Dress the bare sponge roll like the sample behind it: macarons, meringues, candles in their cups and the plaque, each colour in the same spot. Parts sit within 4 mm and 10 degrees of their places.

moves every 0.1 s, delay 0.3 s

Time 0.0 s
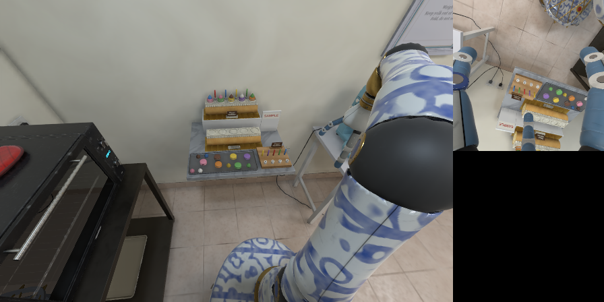C546 R591594347500600501400500506142t500418647i571541647m429541647e547534279 E504546

hold
R494501500500502500500t500506500i495497500m505497500
R484504499500504500500t500512500i490494500m510494500
R470507498500507500500i490494500m510494500
R457510498500511500500t500509499i491495499m509495499
R450511498500515500500t500506500i491495500m509495500
R448512497500517500500t500506500i490495500m510495500
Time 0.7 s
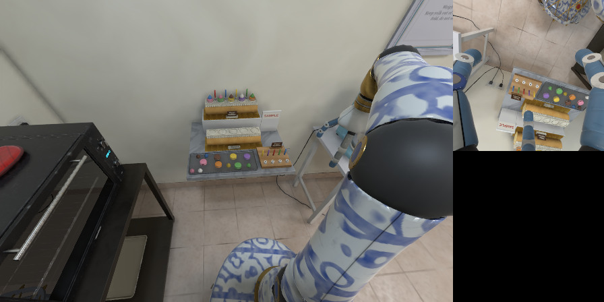C546 R587595347500600501400500510131t500426647i564537647m436537647e546534278 E504546

R447512497499517500500t500506500i490494500m510494500
R448512497500517501500t500507500i490494500m510494500
R452512498500515501500t500507500i490494500m510494500
R457510497500513501500t500508500i490494500m510494500
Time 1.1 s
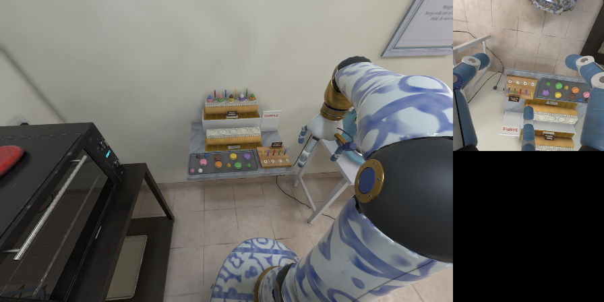C546 R565601345501600501405500532108t500435647i553531647m447531647e542532269 E504546

R466508498500510501500t500508500i490494500m510494500
R477505499500506501500t500509500i490494500m510494500
R488503500t500509500i489494500m511494500
R495501500499501500500t500509500i490494500m510494500
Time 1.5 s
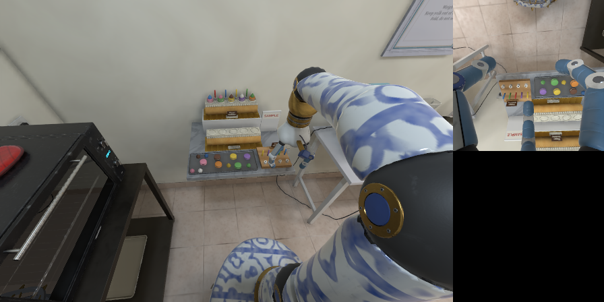C546 R545606344500600501414500551085t500444647i541524647m459524647e540531264 E504546

R499500500t500512500i495497500m505497500
Rt500512500i496497500m504497500
Rt500512500m502499500
Rt500503499i493496498m507496498
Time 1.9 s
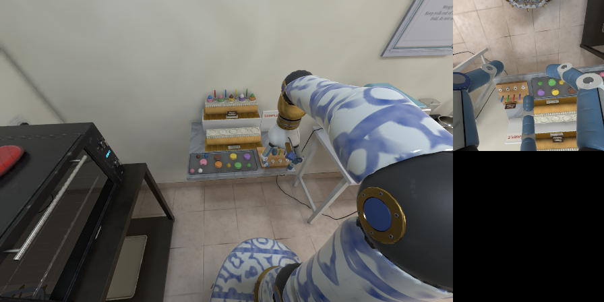C546 R540607344500600500416501555060t500455647i530517647m470517647e539531264 E504546

Rt500502500i499500500m501500500
Rt500503499i496498499m504498499 B505501501
Rt500510498i491495497m509495497 B512503504
Rt500502500i502501500m498501500 B520505507
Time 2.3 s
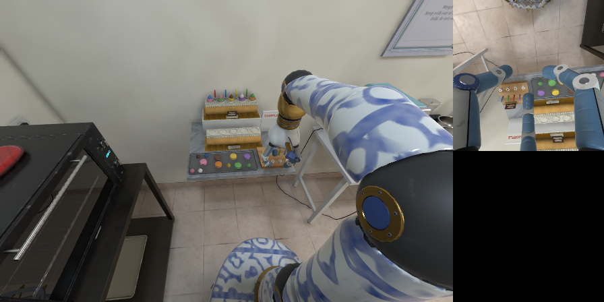C546 R541607344500600500416500555045t500466646i525514646m475514646e539531265 E504546

Rt500500501 B527507509
B533508510
Ri503502501m497502501 B538509512
B543510514
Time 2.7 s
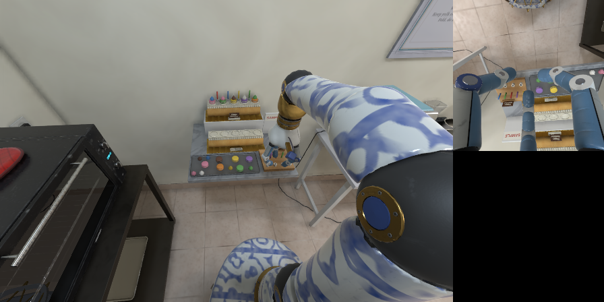C546 R541607344500600500416500555036t500471646i522512645m478512645e540531263 E504546

B545511515
B546512515
B545512514
B543511514
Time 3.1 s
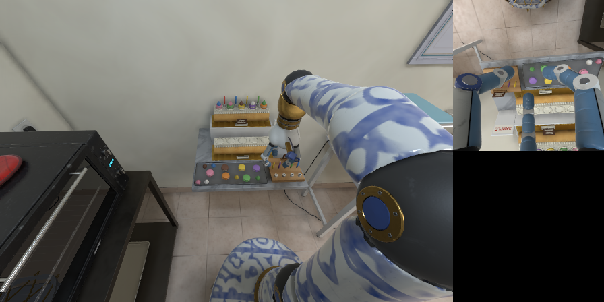C546 R541607344500600500416500555045t500469647i527515646m473515646e540531262 E504546

B541510513
B536509512
B530507510
B524505508
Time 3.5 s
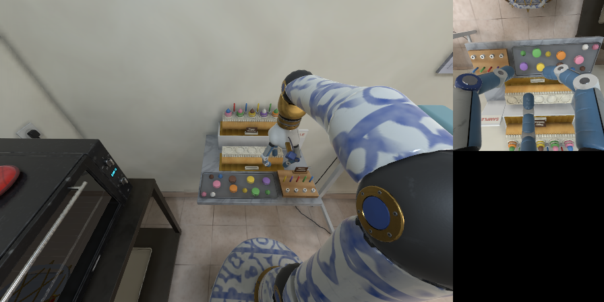C546 R541607344500600500416501555045t500469647i527515646m473515646e540531262 E504546

B516504505
B508502502
hold
hold
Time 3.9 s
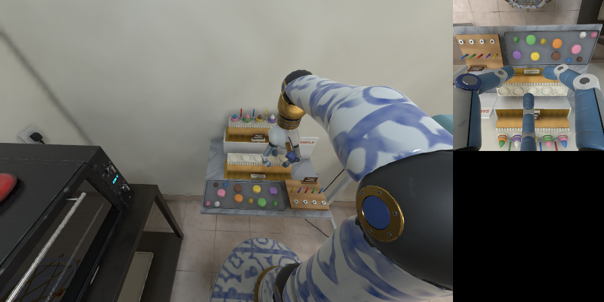C546 R541607344500600499416501555045t500469647i527515646m473515646e540531263 E504546

hold
hold
E497501
E480506
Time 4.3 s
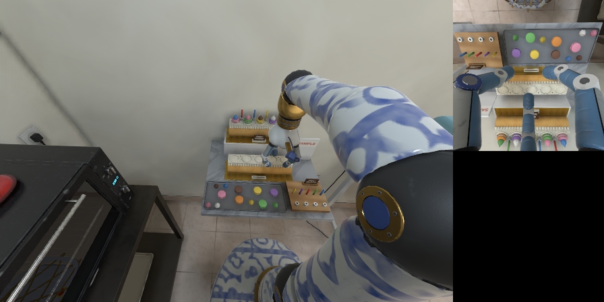C546 R541607344500600500416500555045t500469647i527515646m473515646e539531265 E504546

E454513
E434518
E433518
E453513
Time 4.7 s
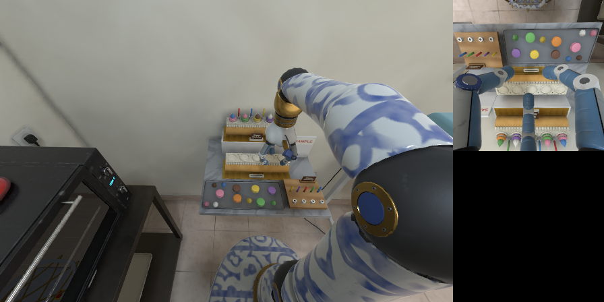C547 R536606346500600500414500551045t500469647i527515646m473515646e538531266 E501547

hold
hold
hold
hold
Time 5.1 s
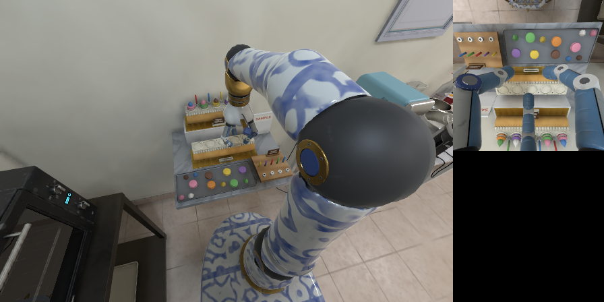C551 R506605352500600500404500528045t500469647i527515646m473515646e528530276 E487551

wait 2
R500509498
R499521496
R499534496
R499544496
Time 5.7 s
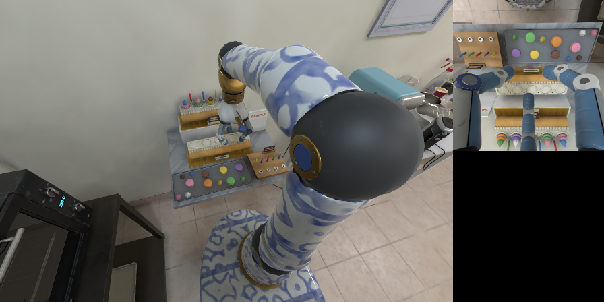C551 R504605352500600500403500526045t500469647i527515646m473515646e527530276 E486551

R500549496
R500550496
R500550496
R499550496
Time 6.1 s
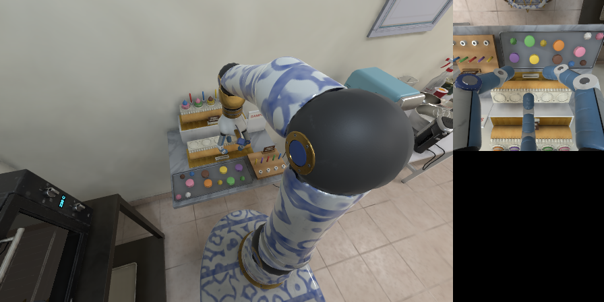C551 R503619351501600500403501526045t500469647i527515646m473515646e526530278 E486551

R499550496
R500549496
R500544497
R499537497501500501500
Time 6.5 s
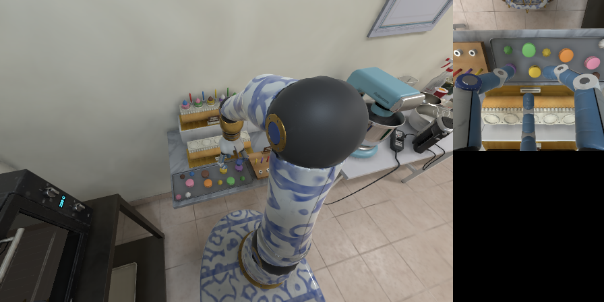C551 R503641349501600499404501526045t500469647i527515646m473515646e522531287 E486551

R499527497
R500517497
R500508499
hold
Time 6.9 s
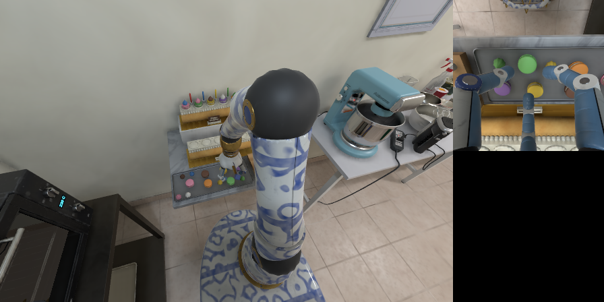C551 R503662348500600500404500526045t500469647i527515646m473515646e516536301 E486551

hold
hold
R501501502
R502503503
R502507503
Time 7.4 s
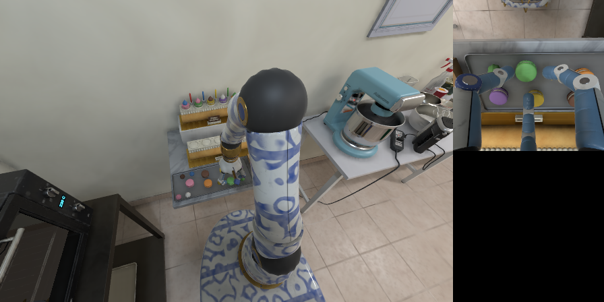C551 R503665347500600500403500526045t500469647i527515646m473515646e515537302 E486551

R502511501
R501514500
R500514500
R500511500
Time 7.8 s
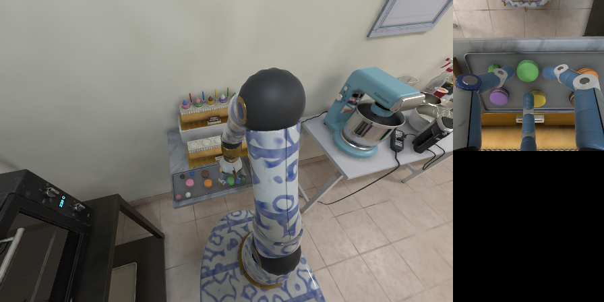C551 R503667348500600500404500526045t500469647i527515646m473515646e515538304 E486551

R500507500
R500503500
R500501500
hold
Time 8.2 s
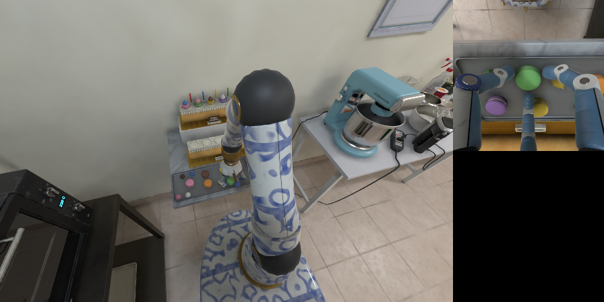C551 R503673348500600500404500526045t500469647i527515646m473515646e513540309 E486551

hold
Rt500503500i498499500m502499500
Rt500509500i493496500m507496500
Rt500512500i490494500m510494500
Rt500512500i490494500m510494500
Rt500501499i498499499m501499499
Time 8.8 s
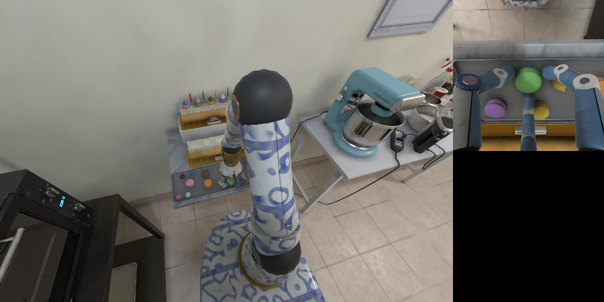C551 R503674349500600500404500526045t500470647i526515646m474515646e513541309 E486551

Rt500503497i495497496m505497496
hold
Ri495497497m505497497
hold
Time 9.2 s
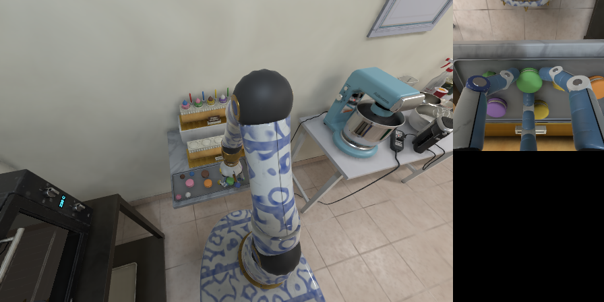C551 R503673349500600500404500526033t500477648i522513648m478513648e513541309 E486551

hold
R499491501
R498481504
R492472512
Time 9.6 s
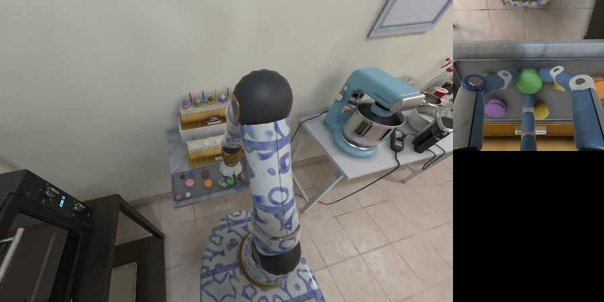C551 R503674349500600500404500526033t500476646i522512646m478513646e513541309 E486551

R484468521
R478469527
R476472531
R474476534
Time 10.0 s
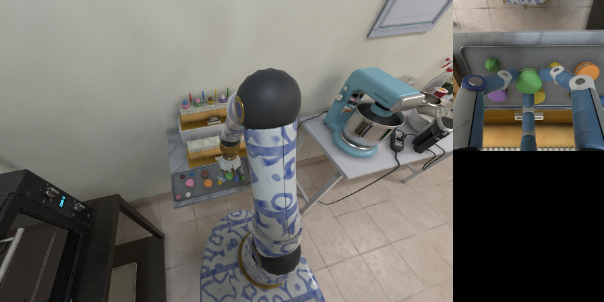C551 R501665352500600500403500526033t500476646i522512646m478513646e514538305 E486551

R473479536
R472484536
R472488536e482516520
R474494533
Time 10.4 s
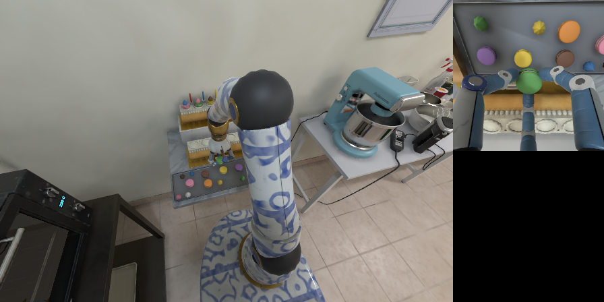C551 R490653365500600500404500526033t500476646i522512646m478513646e512539306 E486551

R478499528
R485503520
R490504513
R495502506
